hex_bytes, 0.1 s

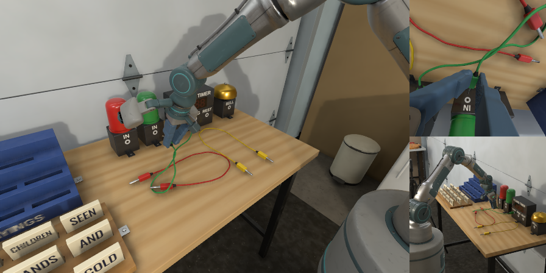R -106 402 576, -29 94 19, -80 -13 -59, 13. Base. Camera 471, 2 55 84, 100 -4 0

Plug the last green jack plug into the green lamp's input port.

7D37FD8377FD8017E5FF6800800800
